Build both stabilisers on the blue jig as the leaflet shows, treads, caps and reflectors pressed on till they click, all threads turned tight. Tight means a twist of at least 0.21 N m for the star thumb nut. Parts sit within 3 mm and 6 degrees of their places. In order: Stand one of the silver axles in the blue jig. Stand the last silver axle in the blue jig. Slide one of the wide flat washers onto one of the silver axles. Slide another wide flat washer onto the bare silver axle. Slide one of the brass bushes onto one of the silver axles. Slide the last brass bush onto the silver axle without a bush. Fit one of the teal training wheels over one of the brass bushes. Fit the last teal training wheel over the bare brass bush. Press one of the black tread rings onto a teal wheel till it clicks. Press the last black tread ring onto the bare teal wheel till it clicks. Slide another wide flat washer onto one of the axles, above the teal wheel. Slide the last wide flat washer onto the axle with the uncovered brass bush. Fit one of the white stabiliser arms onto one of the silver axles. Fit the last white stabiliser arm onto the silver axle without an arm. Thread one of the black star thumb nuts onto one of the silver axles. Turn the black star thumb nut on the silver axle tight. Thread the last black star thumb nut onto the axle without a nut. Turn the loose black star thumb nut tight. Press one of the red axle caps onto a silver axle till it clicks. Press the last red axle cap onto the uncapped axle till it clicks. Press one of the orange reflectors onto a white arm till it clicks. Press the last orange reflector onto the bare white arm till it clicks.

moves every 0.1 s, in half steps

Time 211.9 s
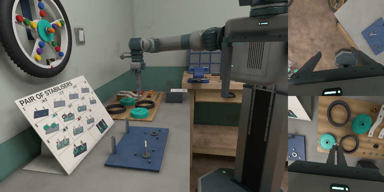C517 R491581523500600501524499597008e521518603 L561541351500600500429500570128e640489323

R539496347e407538376
R539498347e412534364
R539498347
R539498344
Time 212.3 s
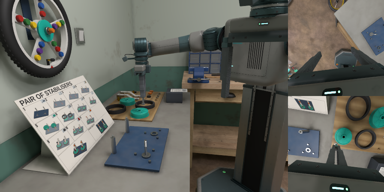C517 R498581494500600501524499597008e505524580 L561541351500600500429500570128e640490323

R538496345
R538498345
R539500347
R539506349e469500340
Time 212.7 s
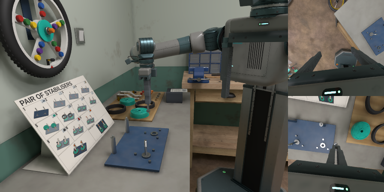C517 R504581467501600501524499597008e496529553 L561541351500600500429500570128e640489323

R534518364e479488362
R528532385e490496383
R520544424e499514424
R512548460
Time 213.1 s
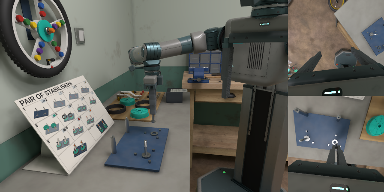C517 R509587448500600501523499597008e493528531 L562541350500600500429500570128e640489323

R505546486
R501540499
R501536501
R500532503
